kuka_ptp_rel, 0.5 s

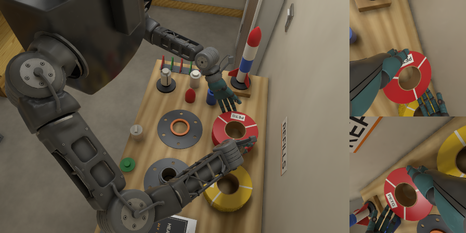R joints 55 26 -94 87 90 -34 97, 425 104 168, -40 88 -25, 49 -3 -87, 35, tips 55 104 75, 26 147 91, 4 161 92, -20 149 92. L joints -33 13 -4 126 25 -52 118, 387 166 172, 60 -76 -26, -19 -45 87, 34, tips 55 -104 75, 26 -146 91, 4 -160 93, -19 -148 93. Torso joints 746. Base. Camera 441 -443 1026, -23 49 -84, 90 43 0

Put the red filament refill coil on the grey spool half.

R: PTP_REL {A1 3.28, A2 2.17, A3 0.80, A4 5.79, A5 -2.33, A6 -2.07, A7 6.07}
R: GRIP(18.2)
R: SET_index({index_x 0.4, index_y -2.4, index_z 2.3})
R: SET_middle({middle_x 0.4, middle_y -8.8, middle_z 6.4})
R: SET_ring({ring_x 2.0, ring_y -5.2, ring_z 4.9})
L: PTP_REL {A1 0.17, A2 -0.33, A3 1.23, A4 6.45, A5 -1.05, A6 -6.39, A7 2.68}
L: GRIP(18.4)
L: SET_index({index_x 0.1, index_y 1.7, index_z 2.6})
L: SET_middle({middle_x 0.6, middle_y 5.8, middle_z 5.2})
L: SET_ring({ring_x 0.9, ring_y 3.0, ring_z 3.2})
